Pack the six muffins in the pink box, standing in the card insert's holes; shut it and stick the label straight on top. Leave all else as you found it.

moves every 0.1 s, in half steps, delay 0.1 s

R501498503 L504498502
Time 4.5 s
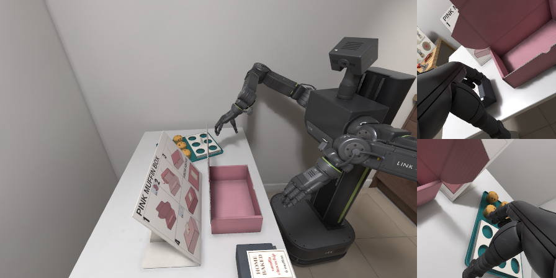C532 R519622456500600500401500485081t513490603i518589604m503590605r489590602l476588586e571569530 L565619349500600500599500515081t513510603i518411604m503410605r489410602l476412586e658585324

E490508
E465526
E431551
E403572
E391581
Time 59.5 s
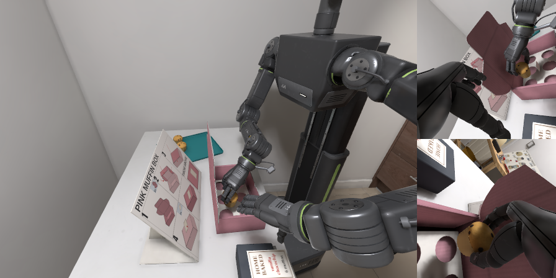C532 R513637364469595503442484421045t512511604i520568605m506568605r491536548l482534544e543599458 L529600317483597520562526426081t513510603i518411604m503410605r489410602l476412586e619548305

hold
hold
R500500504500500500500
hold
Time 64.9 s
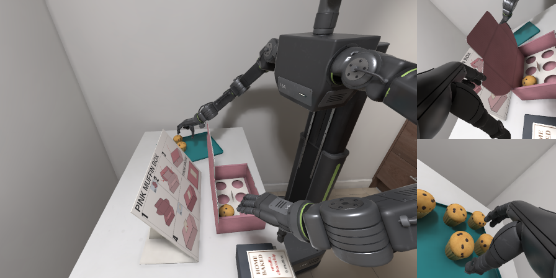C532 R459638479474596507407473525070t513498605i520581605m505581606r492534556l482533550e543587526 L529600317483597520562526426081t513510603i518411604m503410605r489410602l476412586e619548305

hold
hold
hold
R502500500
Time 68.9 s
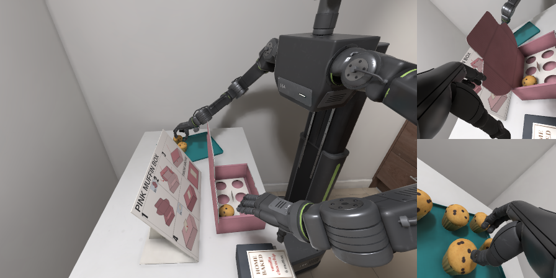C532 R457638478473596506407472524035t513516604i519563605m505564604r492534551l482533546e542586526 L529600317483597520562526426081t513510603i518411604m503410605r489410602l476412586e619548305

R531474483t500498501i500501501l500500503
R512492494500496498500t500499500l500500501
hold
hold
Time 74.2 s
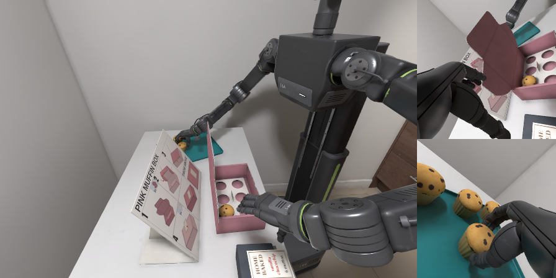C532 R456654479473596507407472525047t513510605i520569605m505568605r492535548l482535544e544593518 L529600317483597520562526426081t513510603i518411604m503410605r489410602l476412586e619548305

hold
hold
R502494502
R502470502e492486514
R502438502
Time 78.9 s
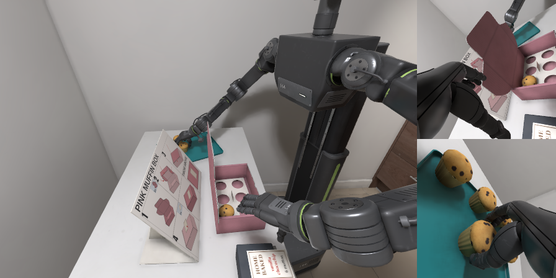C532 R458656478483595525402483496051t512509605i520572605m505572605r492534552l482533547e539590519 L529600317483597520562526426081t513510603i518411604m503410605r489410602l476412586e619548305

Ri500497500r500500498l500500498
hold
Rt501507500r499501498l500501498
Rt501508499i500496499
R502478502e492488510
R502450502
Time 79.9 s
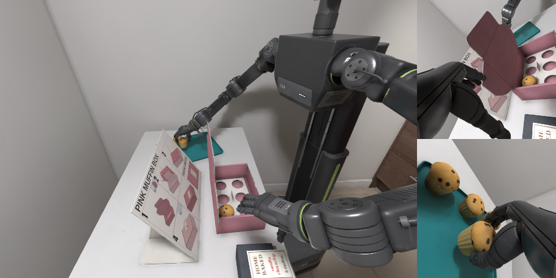C532 R459642478482595525402483496047t513510604i520570605m505570606r491535549l482534544e538584525 L529600317483597520562526426081t513510603i518411604m503410605r489410602l476412586e619548305

R582448447500492498500
R608472434500484498500e520504513
R626484432500472500500e527502519
R634488434500464500500t499508500i500495501m500494499r500501499e529498523
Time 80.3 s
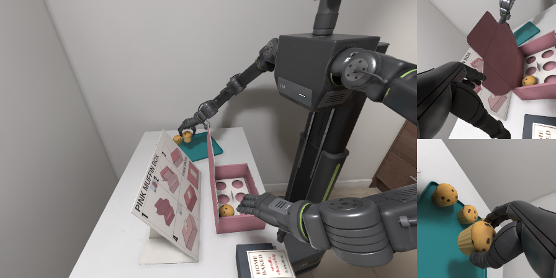C532 R471633469481595524402483490047t513511604i520570605m505570606r491535549l482534544e541584527 L529600317483597520562526426081t513510603i518411604m503410605r489410602l476412586e619548305

R636488437500460500500
R638490437500458498500
R632490434500456498500
R622490428500456498500
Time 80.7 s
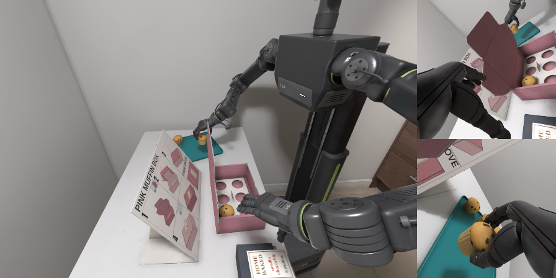C532 R493631458476595520406483469046t512511605i520569606m505569605r491536548l482534544e546585531 L529600317483597520562526426081t513510603i518411604m503410605r489410602l476412586e619548305

R605492417500458498500
R587494405500460498500
R566496390498462500500e490546436
R544496375498462500500
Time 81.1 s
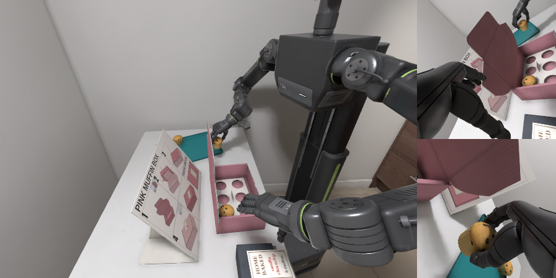C532 R510630445473595514416484448045t512511605i520568606m505569605r491536548l482534544e548591525 L529600317483597520562526426081t513510603i518411604m503410605r489410602l476412586e619548305

R527496365498464500500
R517498358500464500500
R513496356498464500500
R509496354498464500500e462524385
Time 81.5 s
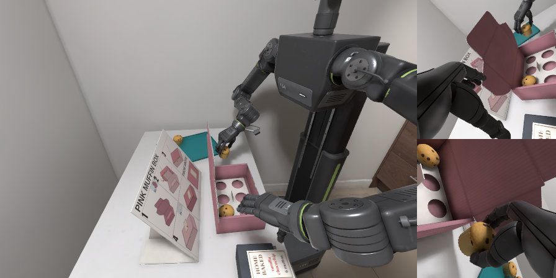C532 R514629422470595509428483432045t512511605i520568606m505568605r491536548l482534544e543598508 L529600317483597520562526426081t513510603i518411604m503410605r489410602l476412586e619548305

R509498354498464500500e460514385
R507498354498464500500t501508499m500496499
R503506366498466498500
R496516382498472498500
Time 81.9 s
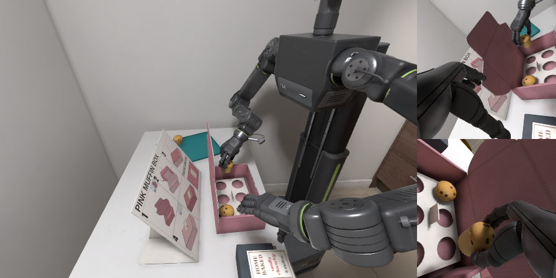C532 R515630398469595502443483419045t512511605i520568606m505568605r491536548l482534544e538600489 L529600317483597520562526426081t513510603i518411604m503410605r489410602l476412586e619548305

R483538415498480500500
R470558449498488500500
R469558481
R478538495
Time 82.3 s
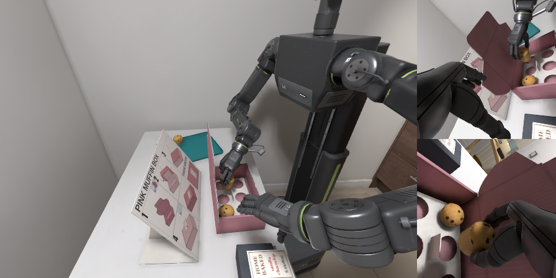C532 R512636384469595499452484414044t513512605i520568606m505568605r491536548l482534544e536600480 L529600317483597520562526426081t513510603i518411604m503410605r489410602l476412586e619548305

hold
hold
hold
R504524502
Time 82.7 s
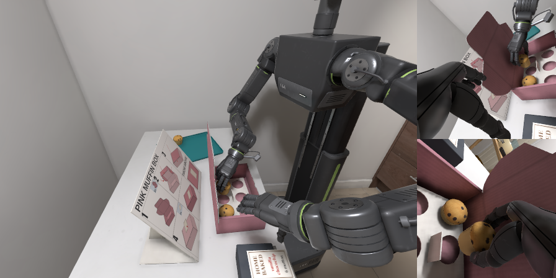C532 R510640384470595499453484413044t513512604i520568606m505568605r491536548l482534544e536600480 L529600317483597520562526426081t513510603i518411604m503410605r489410602l476412586e619548305

R506548504e510506498
R506568504
R504570504
R502562502
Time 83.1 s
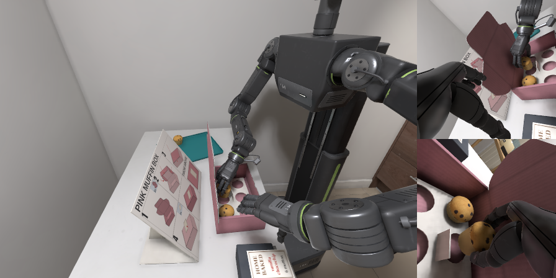C532 R511647384470595499453484413044t513512604i520568606m505568605r491536548l482534544e539602480 L529600317483597520562526426081t513510603i518411604m503410605r489410602l476412586e619548305

R502550502
R502530502
hold
hold
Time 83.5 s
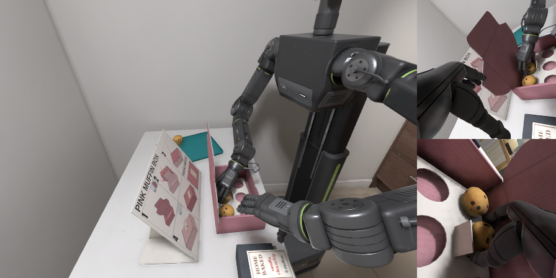C532 R511655384470595498453484413044t513512604i520568606m505568605r491536548l482534544e541603479 L529600317483597520562526426081t513510603i518411604m503410605r489410602l476412586e619548305

R502500502
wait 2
Rt500504500i500499500m500498500
R500496502t500499500i500499500m500499500
R500494502i500501500m500501500
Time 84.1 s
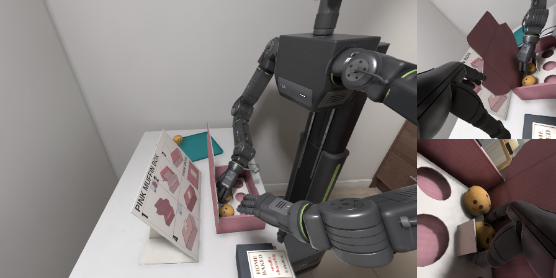C532 R511656384470595498453483413045t513511605i520568606m505569605r491536548l482534544e541603479 L529600317483597520562526426081t513510603i518411604m503410605r489410602l476412586e619548305

Rt500499500i500502500m500502500
R500494502t500499500i500503500m500503500
R502490502t500498500i500503500m500503500
R502466502t500490500i500508500m500508500r500500501l500499502
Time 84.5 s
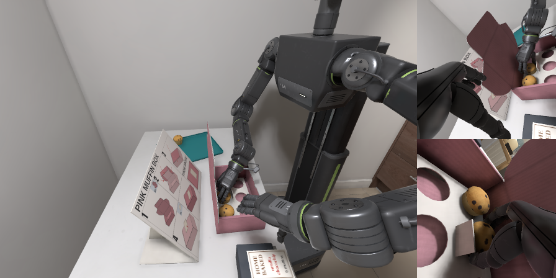C532 R511655384470595498453483413050t513509605i520571606m505571605r491536548l482534544e541603479 L529600317483597520562526426081t513510603i518411604m503410605r489410602l476412586e619548305

R506438504t500486499i500510499m500509500r500500503l500499503
R520408505t500490500i500507500r500498505e480488513
R534396511t500496500i500503500r500500503e481490515
R541404535500504500500t500501500r500500502l500500501e491494530
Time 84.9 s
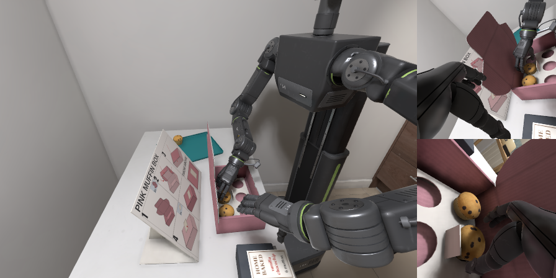C532 R512645384469595498453483413072t513496604i520581606m505580605r491535552l482533547e538601481 L529600317483597520562526426081t513510603i518411604m503410605r489410602l476412586e619548305

R536426563500510500500r500500502l500500501e502498550
R527454599500516500500e513500578
R520478625500520500500l501500501e523498601
R513494641500522500500r500500501l501500501e530492615
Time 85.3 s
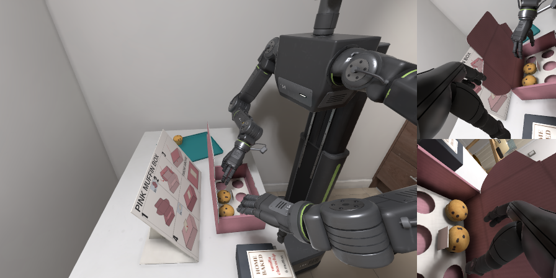C532 R518633394469595499448483416070t513498604i520581606m505580605r491535554l481533548e539601492 L529600317483597520562526426081t513510603i518411604m503410605r489410602l476412586e619548305

R511500646502524500500l501500501e534482621
R511500646502526500500l500500501e536472621
R509500646502526500500r500499501l500500501e536462619
R503502640502524500500l500500501e534454617
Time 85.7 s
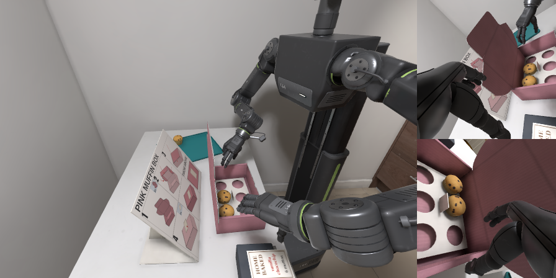C532 R519633418470595503438483424070t513498604i520581606m505580605r492535555l482533549e545597512 L529600317483597520562526426081t513510603i518411604m503410605r489410602l476412586e619548305

R491502636502522500500e528444609
R474504623500522502500e517438595
R452504608500520502500
R427506592500518500500
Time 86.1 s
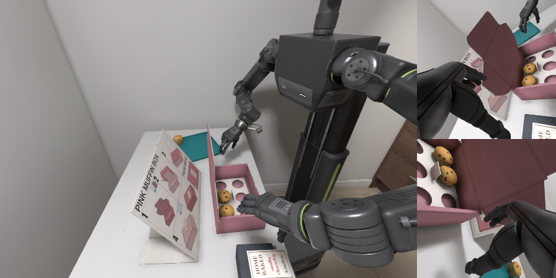C532 R517633439470595507428483432070t513498604i520581606m505580605r492534556l482533550e548588529 L529600317483597520562526426081t513510603i518411604m503410605r489410602l476412586e619548305

R403506577502516500500
R386506564502514500500
R374506556500514500500
R366504552500512502500
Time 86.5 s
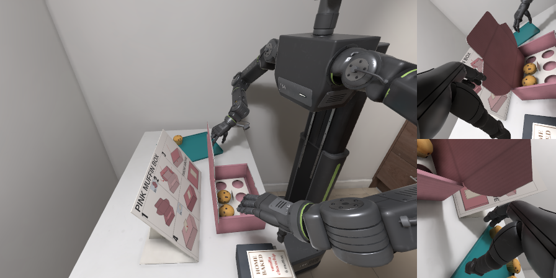C532 R501634451471595510423483439070t513498604i520581606m505580605r492534556l482533550e545580535 L529600317483597520562526426081t513510603i518411604m503410605r489410602l476412586e619548305

R364504549500512502500
R364504545500512502500
R367504536500512500500e457490477
R367502514e447500458
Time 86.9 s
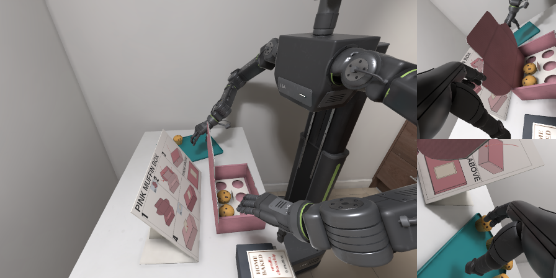C532 R479635459472595512419483444070t513498604i520581606m505580605r492534556l482533550e539577533 L529600317483597520562526426081t513510603i518411604m503410605r489410602l476412586e619548305

R368502490500506502500e440508440
R367500465
R372502452
R386514450
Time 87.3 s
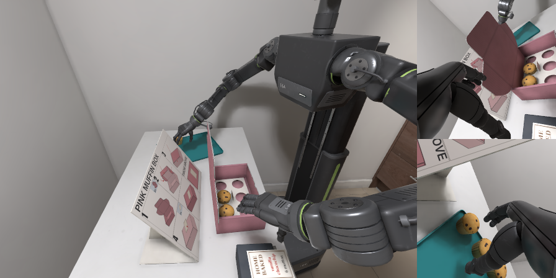C532 R457636457472595513417483447070t513498604i520581606m505580605r492534556l482533550e529579522 L529600317483597520562526426081t513510603i518411604m503410605r489410602l476412586e619548305

R407528455
R441528470
hold
hold
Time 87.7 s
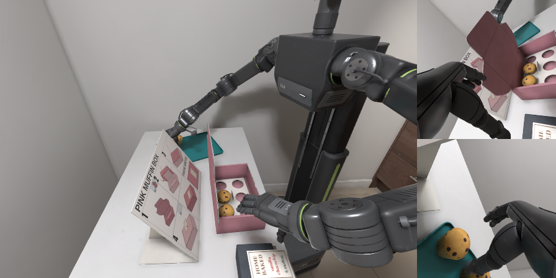C532 R442640451472595513417483447070t513498604i520581606m505580605r492534556l482533550e523581510 L528600317483597520562526426081t513510603i518411604m503410605r489410602l476412586e619548305

hold
hold
hold
R500524500
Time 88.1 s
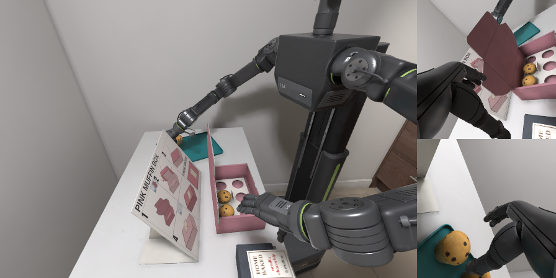C532 R442640450472595513417483447070t513498604i520581606m505580605r492534556l482533550e523581510 L529600317483597520562526426081t513510603i518411604m503410605r489410602l476412586e619548305

R500546500500500498500
R502562500
R502562500
R502558502
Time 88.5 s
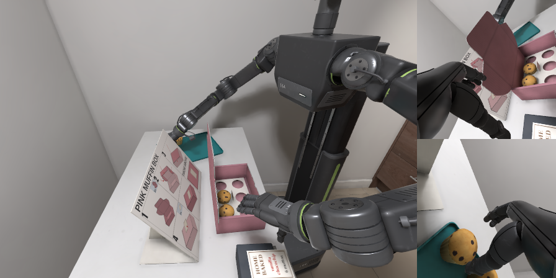C532 R441647450473595514417483447070t513498604i520581606m505580605r492534556l482533550e524584506 L529600317483597520562526426081t513510603i518411604m503410605r489410602l476412586e619548305

R502552502
R502536502
hold
hold
